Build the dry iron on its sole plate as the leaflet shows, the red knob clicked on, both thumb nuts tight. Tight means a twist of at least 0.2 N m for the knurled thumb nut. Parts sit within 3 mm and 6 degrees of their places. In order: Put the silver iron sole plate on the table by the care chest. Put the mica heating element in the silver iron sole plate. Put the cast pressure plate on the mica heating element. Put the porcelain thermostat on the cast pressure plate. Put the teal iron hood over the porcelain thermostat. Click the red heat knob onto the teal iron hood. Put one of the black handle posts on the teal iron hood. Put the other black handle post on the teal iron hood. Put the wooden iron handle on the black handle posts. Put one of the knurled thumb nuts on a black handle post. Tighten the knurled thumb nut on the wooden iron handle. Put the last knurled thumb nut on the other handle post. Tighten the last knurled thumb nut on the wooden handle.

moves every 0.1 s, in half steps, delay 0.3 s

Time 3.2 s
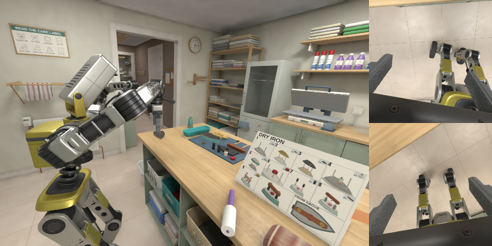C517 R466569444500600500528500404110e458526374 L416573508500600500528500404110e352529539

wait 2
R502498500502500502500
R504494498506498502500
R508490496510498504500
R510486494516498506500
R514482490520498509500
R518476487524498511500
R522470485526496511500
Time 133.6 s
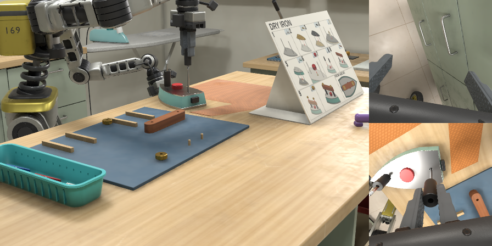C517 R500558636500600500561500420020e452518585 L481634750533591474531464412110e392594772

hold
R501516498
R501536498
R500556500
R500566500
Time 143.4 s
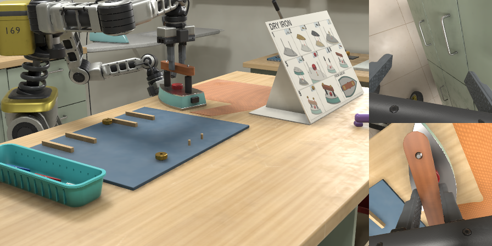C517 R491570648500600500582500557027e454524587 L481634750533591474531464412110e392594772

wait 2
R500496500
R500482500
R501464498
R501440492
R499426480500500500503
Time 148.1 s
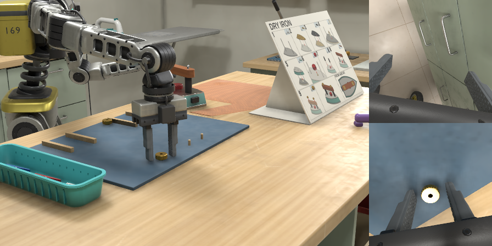C517 R483594519501600497588501547045e426530565 L481634750533591474531464412110e392594772

hold
hold
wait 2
R500482500
R501462504500498500500
R501440522500494500500
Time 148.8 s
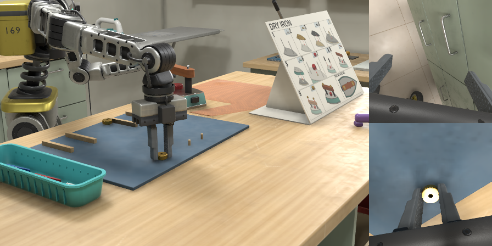C517 R483594519501600497588501547023e426530565 L481634750533591474531464412110e392594772

R499428544502488501500
R499440574502478501500
R498460599502470501500
R497472614502466501500
R497474616502466501500
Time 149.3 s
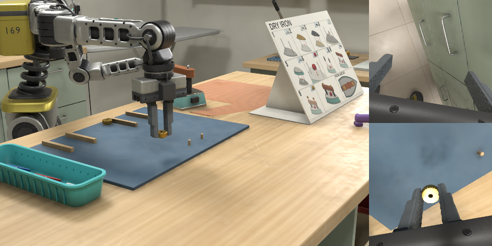C517 R483581525501600497585500553023e421527563 L481634750533591474531464412110e392594772

R498476616502466501500
R498476616502466501500
R498476616502464501500
R498476616502464501500
R500476617503466503500
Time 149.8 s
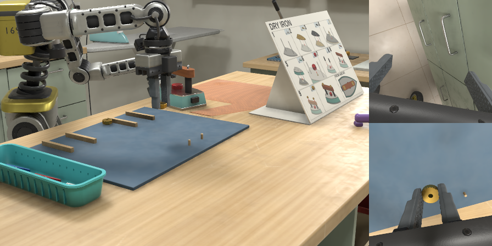C517 R482573555502600497565501576023e409526560 L481634750533591474531464412110e392594772

R500476617501466503500
R500476617502466501500
R498474616502466501500
R498474616502464501500e551488516 Le500500500
R499474614502464501500
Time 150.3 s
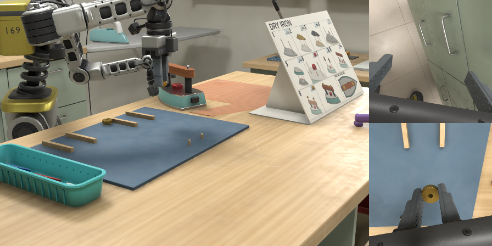C517 R481567585502600498538501593023e413525561 L481634750533591474531464412110e392594772

R499474614502466501500
R497478616502468501500
R498480616501470498500
R498484616501472498500e574480548
R498488616502474501500
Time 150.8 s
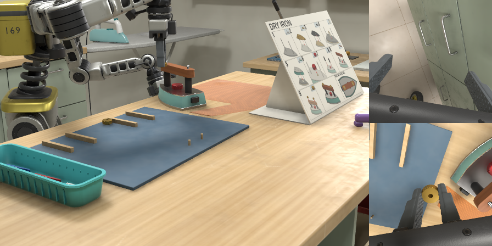C517 R481560616502600500507500600023e428523566 L481634750533591474531464412110e392594772

R499492614502478501500
R499498608500484500500
R499502597500488500500
R499512568500492500500
R500520534
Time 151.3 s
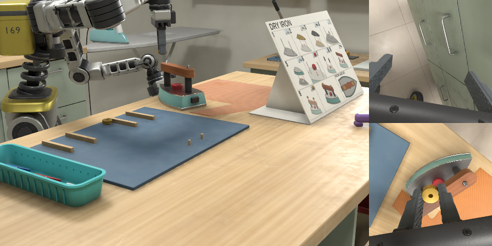C517 R480556647503600500483500599023e448518581 L481634750533591474531464412110e392594772

R500520511503498499500
R499514502
R498508499
R500502500
Re498490499
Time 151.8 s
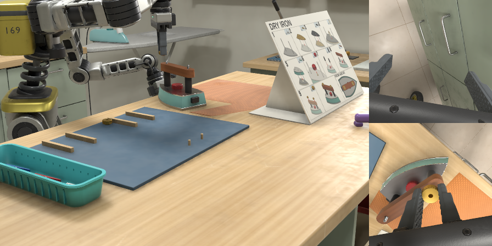C517 R480560659503600501478500598023e457519591 L481634750533591474531464412110e392594772

hold
hold
hold
R502502501
R506502500
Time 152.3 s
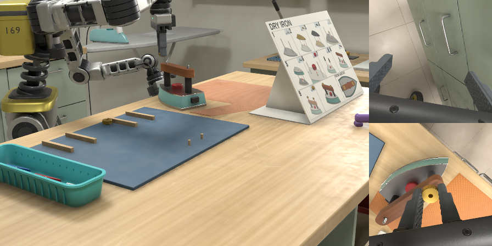C517 R480560659503600501478500598023e457518591 L481634750533591474531464412110e392594772

R508502501
R510504502
R510506502
R508506501
R506506500
R502508501
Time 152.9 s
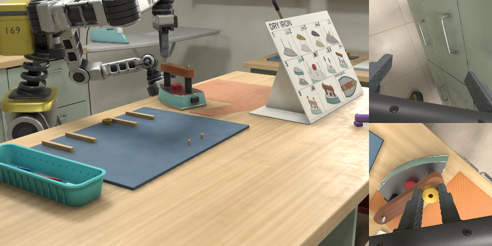C517 R482561659503600501478500598023e457518591 L481634750533591474531464412110e392594772

R500510500
R500510500
R500510500
R500510500
R500508500
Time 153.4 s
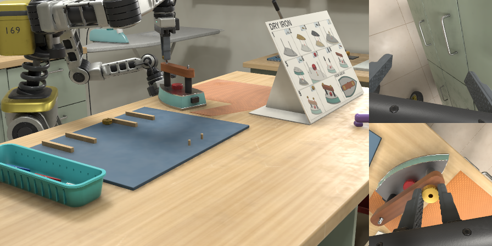C517 R483564659503600501478500598023e458519592 L481634750533591474531464412110e392594772

hold
hold
R500502500500546500500
R500502500502592501500
R500502500504612501500
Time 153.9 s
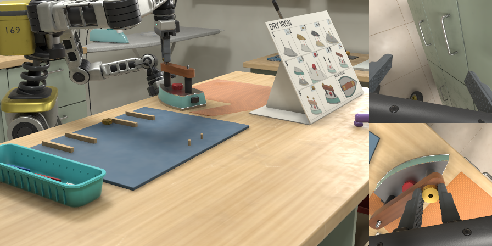C517 R483565659503600501478500598023e458520592 L481634750533591474531464412110e392594772

R500502500504614501500e498492499
R501502498504614501500
R501502498504612499500
R499502497504612499500
R499502497504614499500e497494497
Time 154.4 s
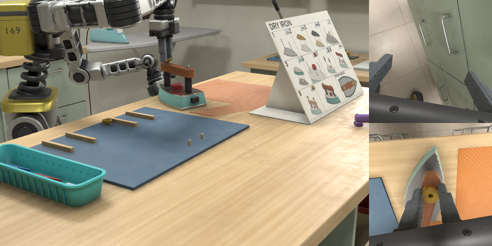C517 R483565660503600500558499581023e458519592 L481634750533591474531464412110e392595772

R499502497504614499500
R499502497504614499500
R499502497504614499500
R497502497504614501500e497494497
R497502497502612501500
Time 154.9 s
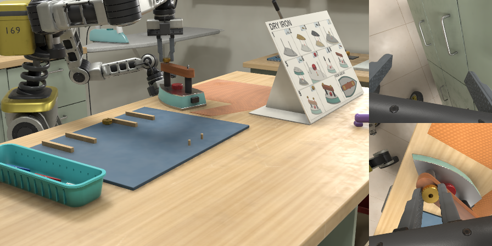C517 R483565660503600500600497492023e458518592 L481634750533591474531464412110e392594772

R497502497502612501500
R496502499504614501500e497492497
R496502499504614501500
R496502499504614501500
R496502499504612501500
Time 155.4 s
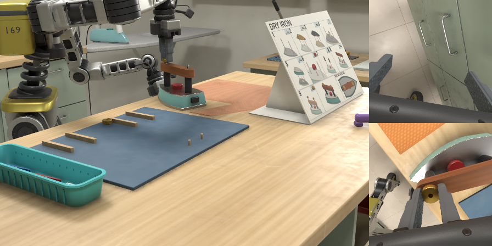C517 R483565660503600500544499410023e458517592 L481634750533591474531464412110e392594772

R496502499506612502500e496492499
R496502501506614500500
R496502501506614500500
R497502501506612500500
R497502501504612499500e497492497
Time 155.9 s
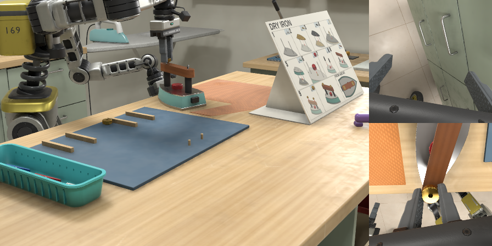C517 R483565659503600500445501417023e457515592 L481634750533591474531464412110e392594772

R497502501504606499500
R497502501504568499500
hold
hold
R497502501500500500500
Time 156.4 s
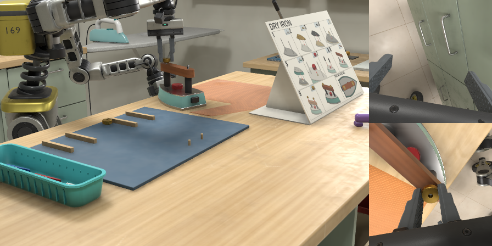C517 R483565659503600500400503499023e457513592 L481634750533591474531464412110e392594772

hold
hold
R500500500500500500500
hold
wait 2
R500500500500500500513
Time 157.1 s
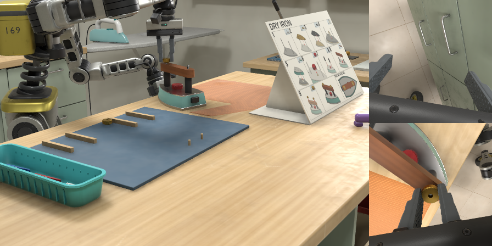C517 R483565659503600500400503505023e457513592 L481634750533591474531464412110e392594772

hold
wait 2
R500500500500496500500
R499500502500460500500
R497500501498416499500
R498502499498392499500
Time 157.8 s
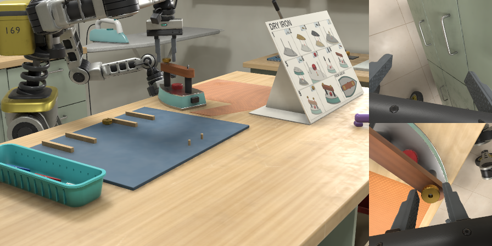C517 R483565659503600500400503505036e457513592 L481634750533591474531464412110e392594772

R500502500498388499500e500504500
R502500501498388499500
R500498500496386499500
R500500500496386501500
R500500500496386501500e502504501
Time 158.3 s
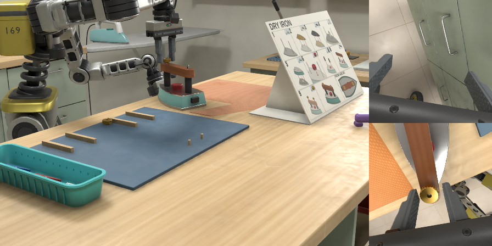C517 R483566659503600501427503431036e457515591 L481634750533591474531464412110e392594772

R500500500496388499500
R500500500498388499500
R500500500497386501500
R500500500496386501500e500498500
R500500500496386499500
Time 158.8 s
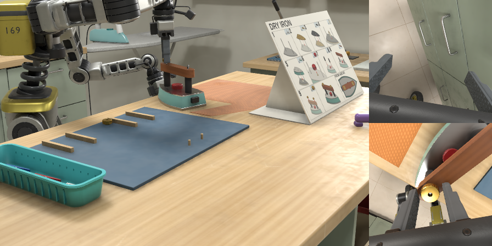C517 R483566659503600500522500403036e457517591 L481634750533591474531464412110e392594772

R500498500498386499500
R500500500498388499500
R500500500496388499500
R500500500496386499500e501498503
R500500500496386499500
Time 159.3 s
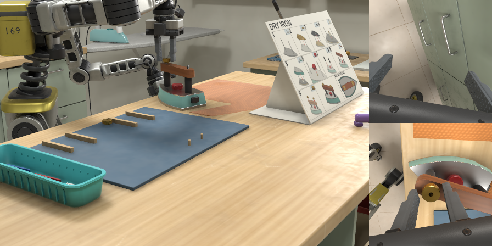C517 R483565659502600501595498470036e457518591 L481634750533591474531464412110e392595772

R500500500498386499500
R500502500496386501500
R500500500496388499500
R500498500496388499500e500500500
R500500500498386499500
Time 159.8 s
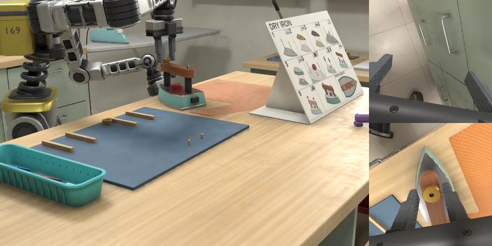C517 R483565659503600501574498567036e457519591 L481634750533591474531464412110e392594772

R500500500497386501500
R500500500496386501500
R500500500496386499500e500498500
R500500500498388499500
R500500500498390499500
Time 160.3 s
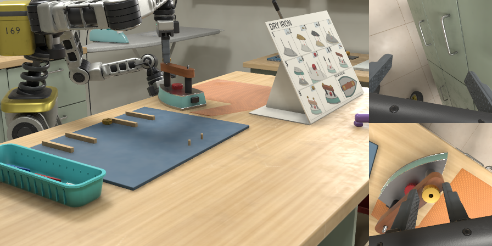C517 R483565659502600500480500598036e458521592 L481634750533591474531464412110e392595772

R500500500498424499500 L500500500
R500500500500468500500
R500500500500494500500
hold
R500500500500500500464
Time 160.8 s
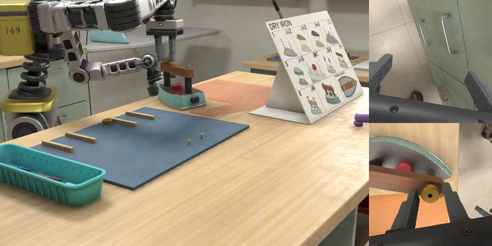C517 R483565659503600500413502549036e458522592 L481634750533591474531464412110e392594772

hold
hold
hold
R500500500500504500500
R500500500500538500500
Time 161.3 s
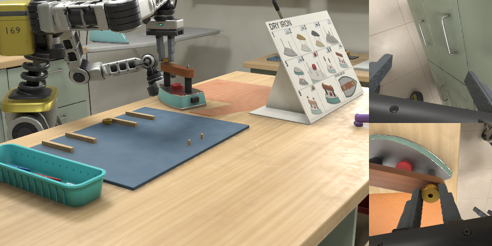C517 R483565659503600501413502549025e458522592 L481634750533591474531464412110e392594772

R500500500502582501500e500494500
R500500500504606501500
R500500500504612501500
R500500500504614501500e498492499
R500500500504614499500
R500500500504614499500
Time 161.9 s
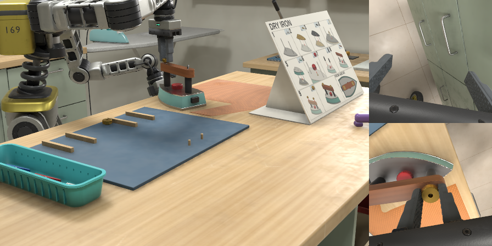C517 R483565659503600500446501584025e458521592 L481634750533591474531464412110e392594772

R500500500504614501500
R500500500504614501500
R501500498504614499500e497492497
R501500498504614499500
R499500497504614499500
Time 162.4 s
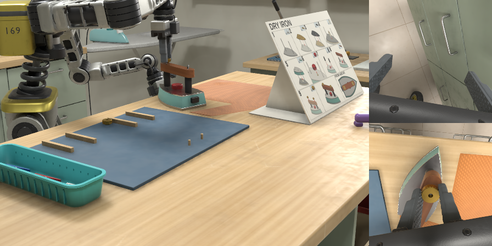C517 R483565660503600500545499589025e458520592 L481634750533591474531464412110e392595772

R499500497504612499500
R499500497503612499500e498492499
R499500497502614501500
R499500497502614501500
R499500497502614501500e498490499
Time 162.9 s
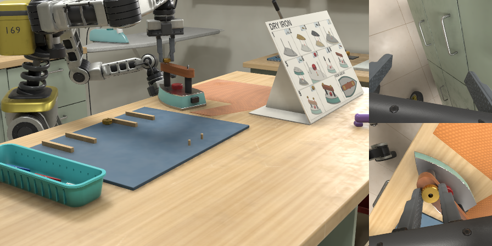C517 R483565660502600501600498507025e458519592 L481634750533591474531464412110e392594772

R499500497504614501500
R496500499504614501500
R496500499504614501500
R496500499504612501500
R498500499504612501500e498490499
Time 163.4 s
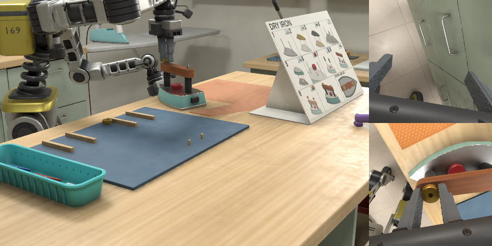C517 R483566660503600500556499417025e457517592 L481634750533591474531464412110e392595772

R498500499504614501500
R498500499504614501500
R498500499504614499500
R498500499504614499500e496490499
R498500499504612499500
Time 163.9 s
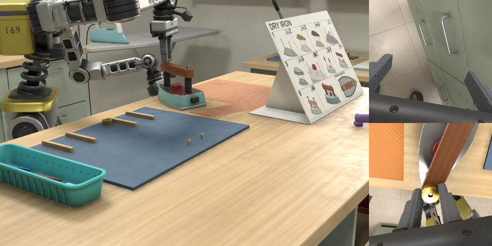C517 R483566659503600500457501410025e457516592 L481634750533591474531464412110e392594772

R498498499504610499500
R498498499503576499500
R498498499503532499500
hold
hold
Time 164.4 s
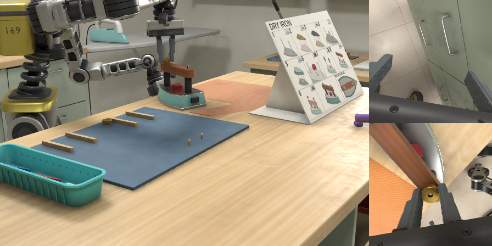C517 R483566659502600500401502490025e457514592 L481634750533591474531464412110e392594772

R498498499498500499511
hold
hold
hold
R502500501500482500500
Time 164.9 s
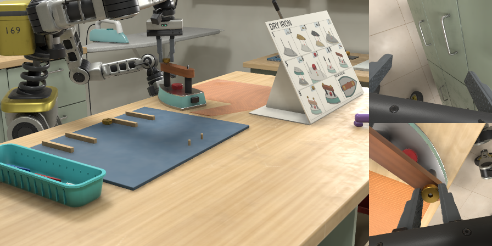C517 R483566659502600500400502505035e457514591 L481634750533591474531464412110e392594772

R500500500500440500500
R500502500498404499500e500502500
R500500500498388499500
R499500502498386499500
R500500500496386499500
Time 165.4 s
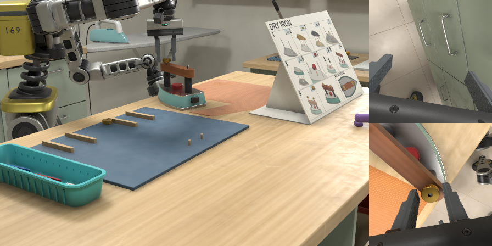C517 R483565659502600500401502486036e457515591 L481634750533591474531464412110e392594772

R500500500496388499500e501500503
R500500500496388501500
R500500500496386501500
R500500500498386499500
R500500500498386499500
